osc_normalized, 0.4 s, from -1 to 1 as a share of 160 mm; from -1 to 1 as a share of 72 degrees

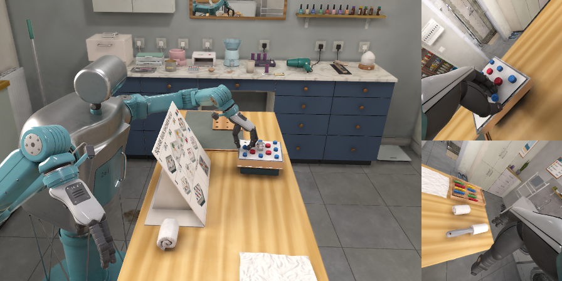R 465 -553 1073, 0 0 -100, 87 -50 0, 96, tips 15 -12 123, 21 106 124, 4 106 125. L 628 263 920, 0 0 -100, -100 -4 0, 25, tips 15 -27 124, 24 -67 125, 6 -67 125. Base. Camera 836 -1047 1588, -23 87 -44, 97 26 1

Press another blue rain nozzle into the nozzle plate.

[0.000, 0.000, 0.000, 0.000, 0.000, 0.000, -1.00, 0.000, 0.000, 0.000, 0.000, 0.000, 0.000, 0.000, 0.000, 0.000, 0.000, 0.001, 0.121, 0.000, 0.000, -0.003, 0.49, 0.000, 0.000, 0.000, 0.000, 0.000, 0.000, 0.000, 0.000, 0.000, 0.000, 0.000, 0.000]
